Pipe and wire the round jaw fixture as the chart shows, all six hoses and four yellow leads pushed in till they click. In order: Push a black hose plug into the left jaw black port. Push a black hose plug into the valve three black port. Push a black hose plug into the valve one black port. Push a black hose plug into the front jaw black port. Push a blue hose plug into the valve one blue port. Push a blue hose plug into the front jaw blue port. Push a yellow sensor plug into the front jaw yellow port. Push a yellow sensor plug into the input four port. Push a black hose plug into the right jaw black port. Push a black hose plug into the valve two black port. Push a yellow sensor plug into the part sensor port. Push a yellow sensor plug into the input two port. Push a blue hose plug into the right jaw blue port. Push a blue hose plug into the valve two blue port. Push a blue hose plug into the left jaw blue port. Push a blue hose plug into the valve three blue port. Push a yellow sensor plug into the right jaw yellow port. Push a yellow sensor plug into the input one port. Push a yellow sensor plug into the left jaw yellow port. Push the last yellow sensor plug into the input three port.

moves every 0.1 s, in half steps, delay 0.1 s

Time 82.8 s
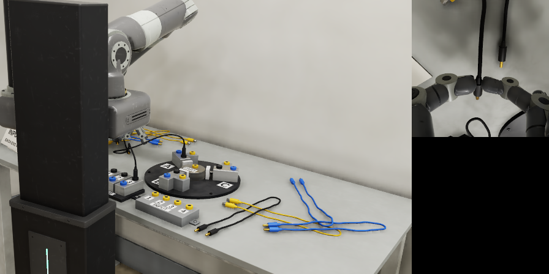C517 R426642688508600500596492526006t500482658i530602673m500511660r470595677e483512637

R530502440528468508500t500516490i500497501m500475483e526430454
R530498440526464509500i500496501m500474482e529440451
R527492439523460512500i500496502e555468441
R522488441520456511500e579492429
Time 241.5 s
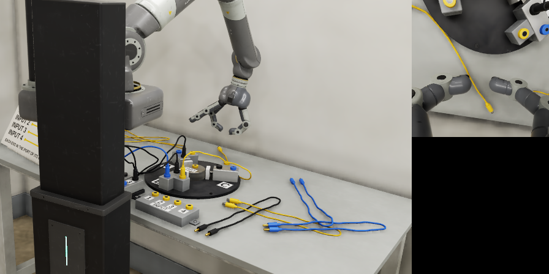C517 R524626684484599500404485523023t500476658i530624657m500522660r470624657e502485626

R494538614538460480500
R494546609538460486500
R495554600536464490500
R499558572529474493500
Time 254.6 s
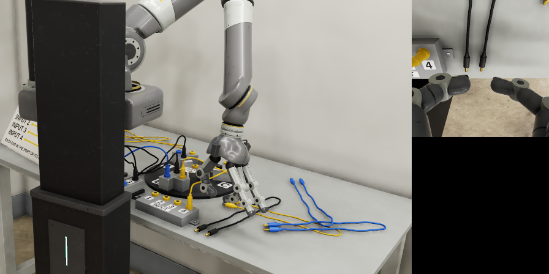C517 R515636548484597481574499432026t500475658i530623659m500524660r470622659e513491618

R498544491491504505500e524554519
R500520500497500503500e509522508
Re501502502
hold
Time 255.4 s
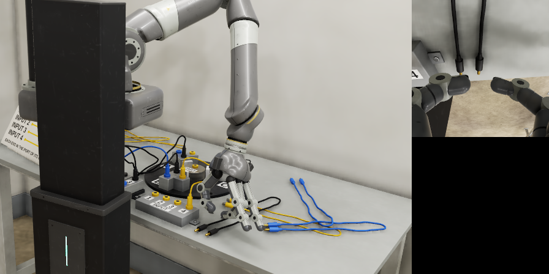C517 R514646545479595475572498430026t500475658i530623659m500524660r470622659e520500616

R499546487500496500500
R513532491502488499500
R525516486500480497500
R530508482499478498500
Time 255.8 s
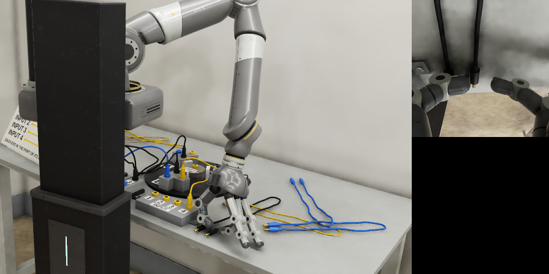C517 R515654542481595475576498435026t500475657i530623659m500524660r470622659e525504610

R531510484500478500500
R522508489499484498500
Ri500502498e502500496
Ri500502498
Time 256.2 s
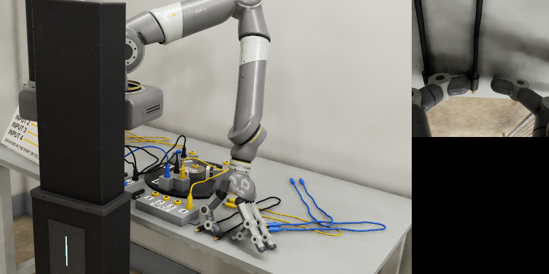C517 R520656538485595472584497445026t500475657i530623659m500524660r470622659e526504607

hold
Ri500503497
R500500500
hold
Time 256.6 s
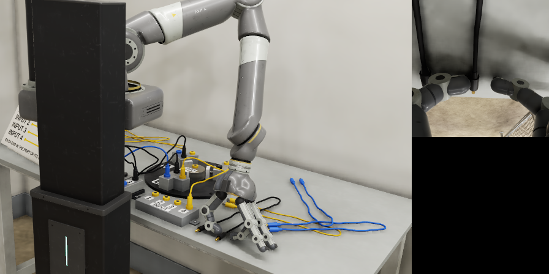C517 R520656538485595472584497445026t500474657i530622659m500524660r470622659e526504607

Ri500504496
hold
Ri500505495
hold
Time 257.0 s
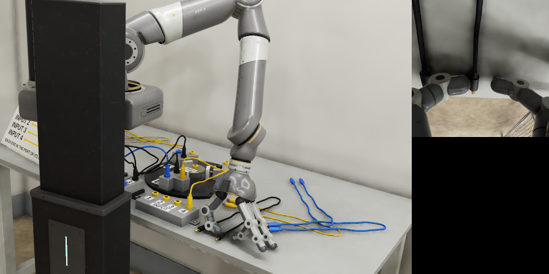C517 R520656539485595472584497445026t500475657i530623659m500524660r470622659e526504607

R497500505i500505494
R494502511501502502500i500504497
R496504514i500501499
R501504510500504500500i500498502
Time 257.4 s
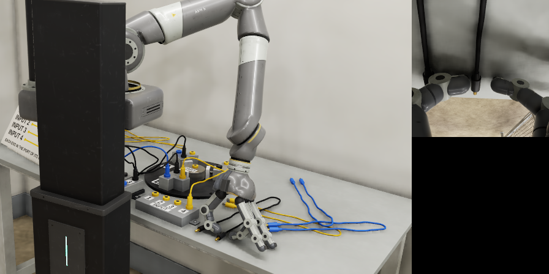C517 R520656540484595472583498445026t500475657i530625657m500524660r470622659e526505609

R502504506i500499500
R500504503
R500504500i500501499
hold
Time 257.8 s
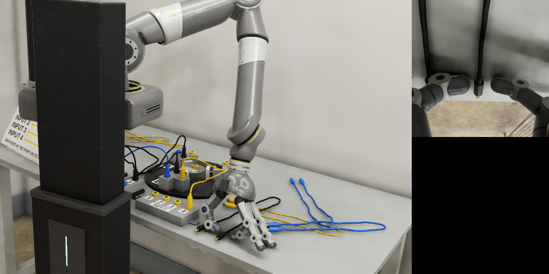C517 R520656541485595472582497443026t500475657i530624658m500524660r470622659e526505610

Rt500499501
Rt500501501i500501499m500499500r500502498
Rt500504501m500495500
hold
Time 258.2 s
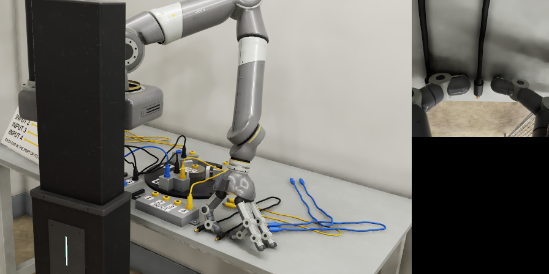C517 R520656541485595472582497443025t500475657i530625657m500524660r470622660e526505610

Rm500495500r500503497
Rt500503500m500495500
Rm500495500
Rt500503500m500495500
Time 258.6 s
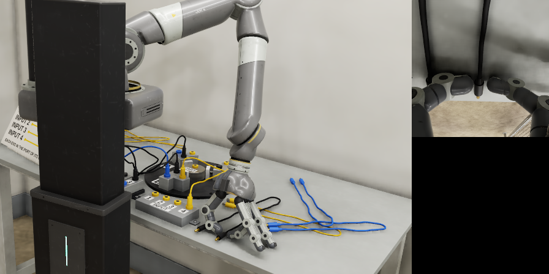C517 R520656541485595472582497443015t500479657i530625657m500517660r470621660e526505610

Rt500503500m500495500
Rt500503501m500495500
Rt500499500m500499499
Rt500501499i500498501m500496497r500502498
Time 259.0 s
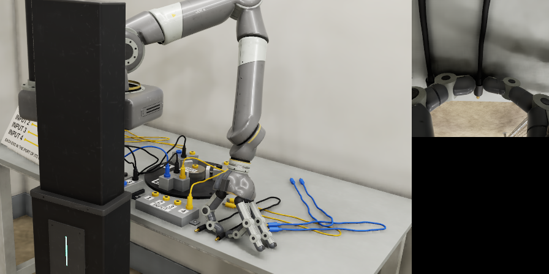C517 R520656541485595472582497443008t500481658i530625657m500513661r470621661e526505610

Rt500503499i500497502m500494497r500501499
Ri500497503m500495498r500501499
Rr500501499
Ri500498502
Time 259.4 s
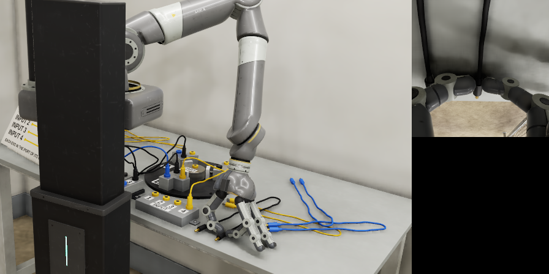C517 R520656541485595472582496443007t500482657i530623659m500512659r470619662e526505610

hold
R500482503504498502500
R507450505506496500500
R532430515514492495500t500504498m500495498
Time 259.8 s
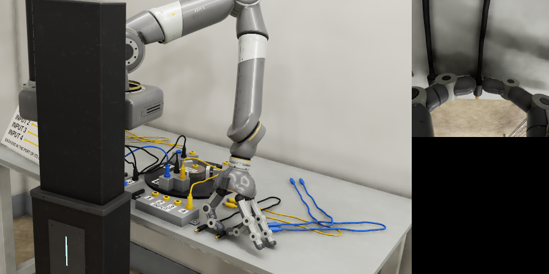C517 R521651542486595474583497445007t500482658i530621660m500512660r470617663e523500610

R560428532528486489500i500498501m500494498r500502498
R582448540538482486500t500505498m500493497
R593474543544478483500i500499501m500492496r500502498
R590488551545474485500t500506497i500495504m500491496r500503498
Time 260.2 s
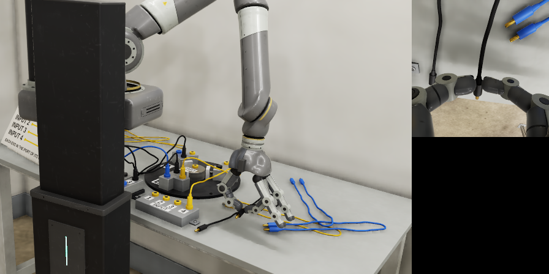C517 R538640551498600498590501456006t500482658i530619662m500512660r470615665e519483593

R575494559545470487500e512492410
R554494567542464490500t500507496i500497502m500489494r500503498e512504429
R536494572539460493500t500508496i500498501e511508443
R522494577536458495500i500498501m500488493r500499501e513512457
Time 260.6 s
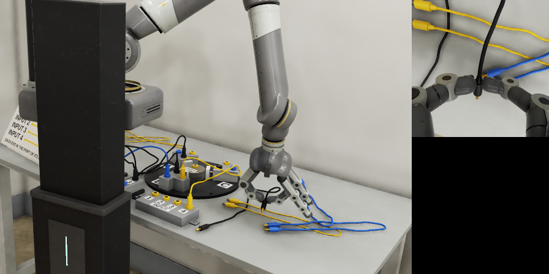C517 R550639566501596528598504483006t500482658i530614665m500512661r470618663e521483578

R507494578533456498500t500509495i500496503m500487493
R499492581528452499500
R492492582525450502500t500510495i500496502m500485492r500499500
R483492581524450506500
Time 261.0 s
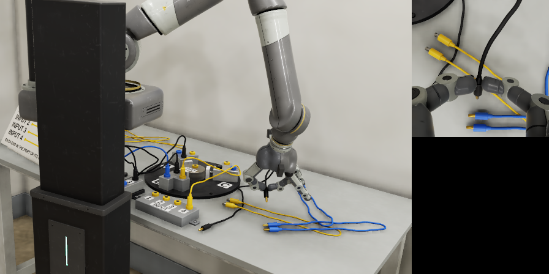C517 R550637584488588545598503520006t500483658i530610668m500512661r470616664e523486575

R479492582522450507500t500510494i500497501m500484490r500499501
R476492582521452508500t500511493i500498501m500483489r500494504
R472490580519452510500
R472488577520450511500t500512493i500498502m500482489r500498501
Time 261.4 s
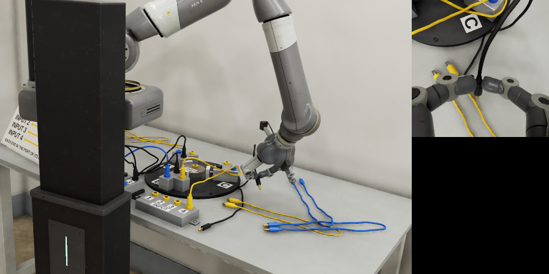C517 R545634602464580549583503555006t500483658i530607669m500512661r470609670e526491579

R469488574520450514500
R468486573517452517500t500513492i500497502m500480488r500507495
R465484573517454520500
R463480570517454522500i500497501m500479486
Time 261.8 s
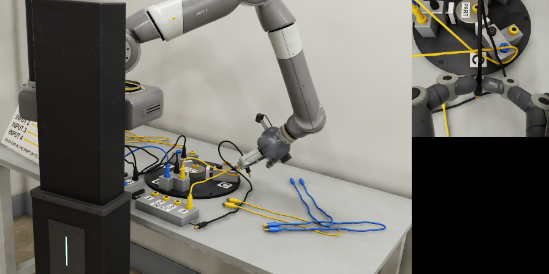C517 R537631618438567541557502582006t500483658i530605671m500512661r470608670e530499586

R460478564515456527500t500514491i500498501m500478486r500504497
R458476558514458531500
R453474552513458534500t500515490i500498501m500477484r500503498e514566543
R450480549512460535500
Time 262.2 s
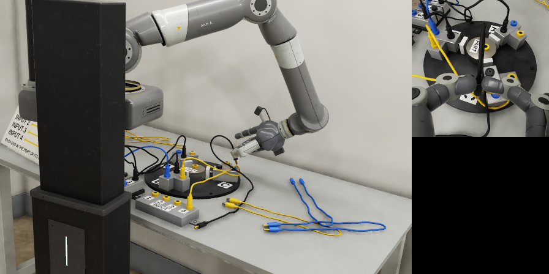C517 R527625630415548522526500597006t500483658i530602672m500512661r470608670e533511595

R449494548509462537500i500497502m500476483r500503498
R458518537505470530500t500516489m500475483
R473542524501482520500
R485536510502492511500t500515490i500496502m500477484r500499500
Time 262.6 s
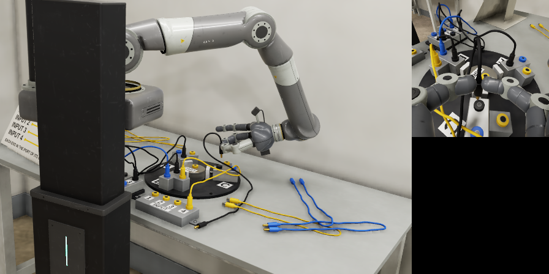C517 R518628638404528503503499600006t500483658i530600674m500512661r470610669e535529603

R494516502501498504500i500496502m500478485
Ri500496502m500476484r500499501
Rt500512492i500495502m500481488r500501499
Rt500509495m500486492r500502499
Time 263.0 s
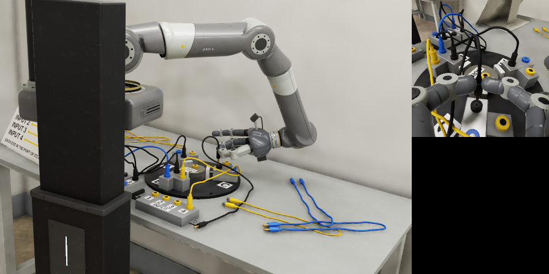C517 R517630638404526503502499600006t500483658i530595676m500512661r470604673e535532604

R504506499t500509494r500503498
R511512498499500496500
R509514498i500501500
R500512500
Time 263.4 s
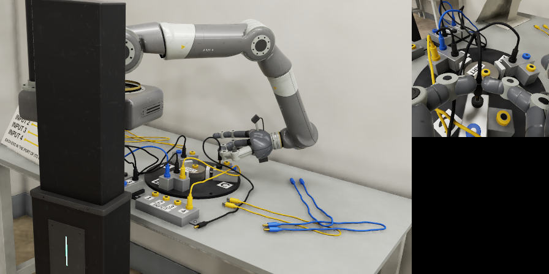C517 R519632638404528502502499600006t500483658i530593677m500512661r470604673e535534604

R494510500
R494508500
R497512500
R503516500
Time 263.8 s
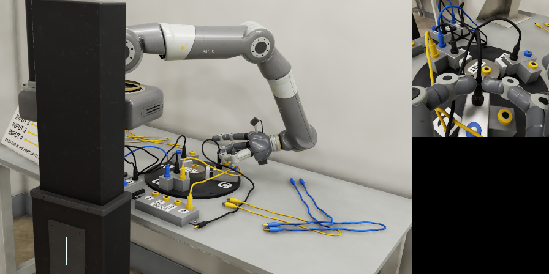C517 R518634638404528502502499600006t500483658i530594677m500512661r470604673e535536604

R503518500t500510493i500500499m500484490
R500516500t500512492m500482488
R500516500t500514491m500479486
R502516499t500515491m500476484
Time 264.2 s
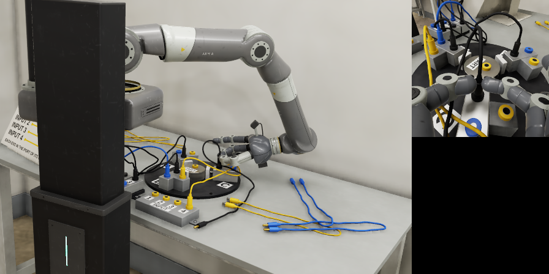C517 R519636638404528503502499600006t500483658i530594676m500512661r470604673e535538604

R500514500t500517489m500474481
Rm500472480
hold
hold
R499506498t500512493m500481488
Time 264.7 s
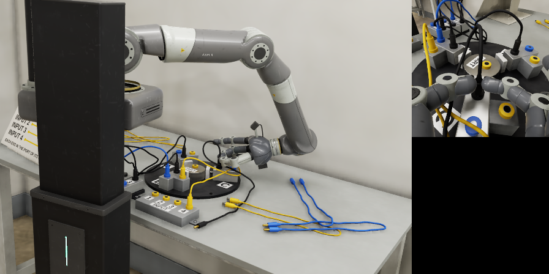C517 R519637638404528503503499600006t500483658i530594676m500512661r470604673e535539604

R499502498t500503499m500495498r500501500
Rt500499500m500501500
Rt500497500m500502500
Rt500496500m500504500r500500501
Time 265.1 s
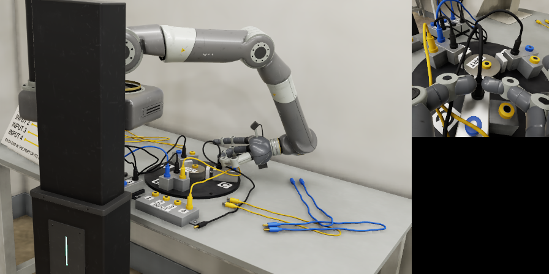C517 R519637638404528502502499600007t500482658i530594676m500512661r470604672e535539604

Rt500494500i500504498m500507500r500501499
R500500500t500494500i500515493m500511499r500510493
Rt500497500i500522488m500507499r500513491
Ri500519488m500503499
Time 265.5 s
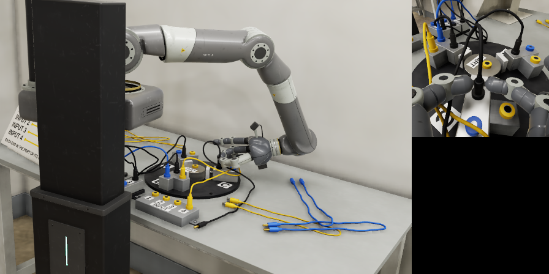C517 R519637638404528502502499600021t500476658i530603672m500521661r470606671e535539604

Ri500515489r500507495
R513496499i500510492r500509492
R540492500r500507494
R557484498i500504497r500505496
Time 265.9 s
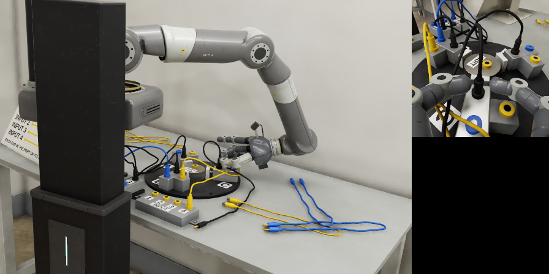C517 R521636638404528502502499600023t500476658i530622659m500522660r470619662e535541604

R561472497499502498500r500505496
R560462490498512491500r500504496
R560462477494528481500
R556472464489538472500r500503497
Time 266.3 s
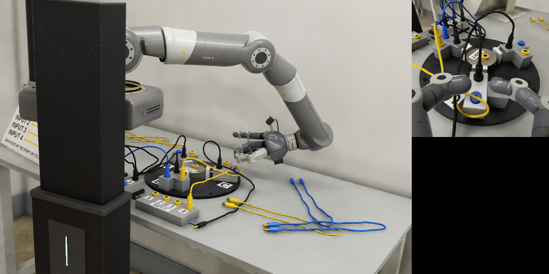C517 R535630637406533508509500600023t500476658i530625657m500522660r470622659e537535598

R547488462486542469500e494394466
R538500464484544469500
R534506460481544469500
R529504454478544472500
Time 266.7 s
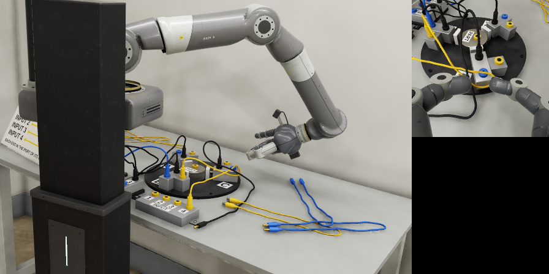C517 R545629629422555531541506591023t500476658i530625657m500522660r470622659e535514591

R522500449478544474500
R515496444475544477500
R510492438473544478500
R504486435471544482500
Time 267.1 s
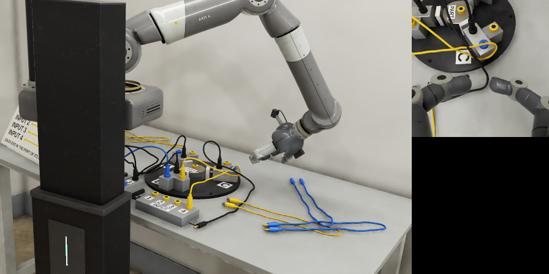C517 R550629617447574542571511570023t500476658i530625657m500522660r470622659e528496588

R498482430470544487500
R492480424470544489500
R486478420471544491500
R476480418469546492500
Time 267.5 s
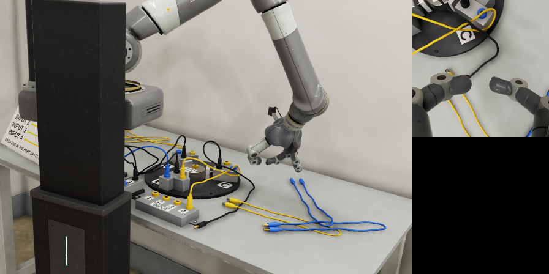C517 R550626601469587538591516538023t500476658i530625657m500522660r470622659e518481588

R469484418471546494500
R460488418469544495500
R452492417469544495500e457462521
R442496418469546495500e460468521
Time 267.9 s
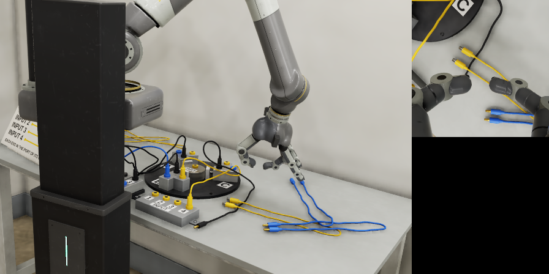C517 R542623582485595526599516499023t500476658i530625657m500522660r470622659e508470590

R435500419469546498500e465474520
R429504419469544498500e470482521
R425508420467544499500
R422510422467544502500
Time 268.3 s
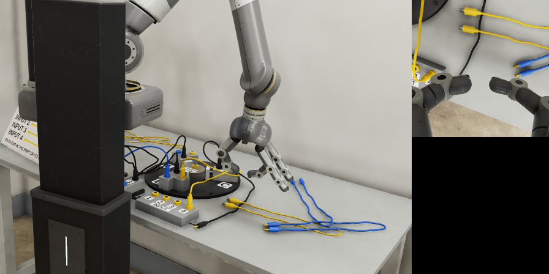C517 R528623563494600508592508461023t500476658i530625657m500522660r470622659e502466593

R424512425469542504500
R435516435474536504500
R452518451480526504500
R472514471487516503500
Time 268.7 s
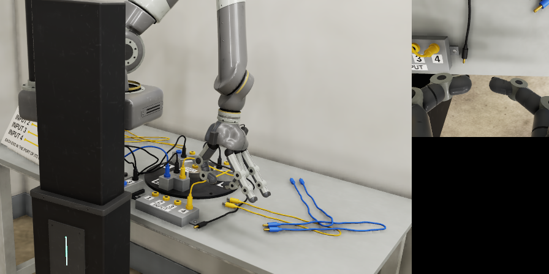C517 R512625548492599490575499434023t500476658i530625657m500522660r470622659e504469596

R489508491
hold
R500502500498498501500
hold
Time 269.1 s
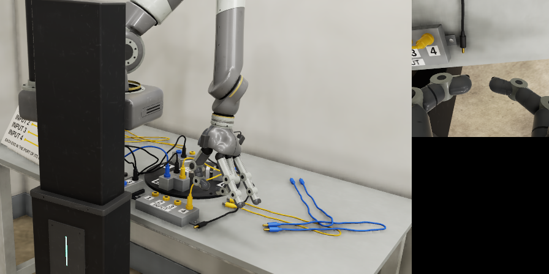C517 R510627545490599486572497430023t500476658i530625657m500522660r470622659e505470597

hold
R514512522495498504500t500499500m500501500
R528524547491498511500
R532534576488502513500e497568622
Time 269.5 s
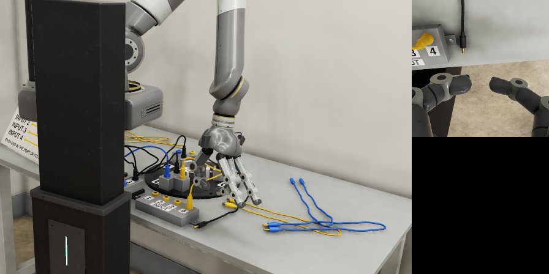C517 R511629548488598484572498431023t500476658i530625657m500522660r470622659e506476609

R525540590486506512500e486560605
R511552565488506508500e506554559
R504564531495504504500
R502548509
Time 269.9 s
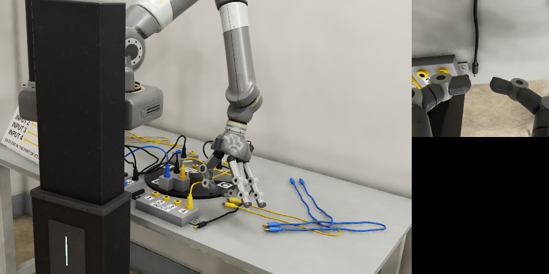C517 R516639563479595475570497429024t500475658i530625657m500523660r470622659e508489624

R501520502
hold
R497498500
R500498497500500500500
